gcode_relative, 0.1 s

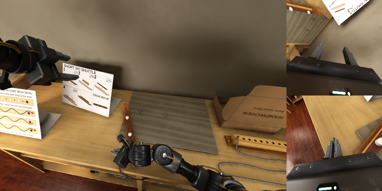R 408 107 868, 39 63 -68, 85 -53 -1, 4. L 513 192 1304, 71 -33 -62, 70 36 62, 60. Base. Camera 133 -8 1520, 72 -8 -69, -10 -99 0

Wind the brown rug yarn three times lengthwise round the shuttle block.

T1 G91 G1 X22.7 Y-1.2 Z0.0 A0.0 B0.2 C-2.1 S0.3
T2 G91 G1 X-0.6 Y0.1 Z-0.3 A-7.4 B4.1 C6.3 S59.7
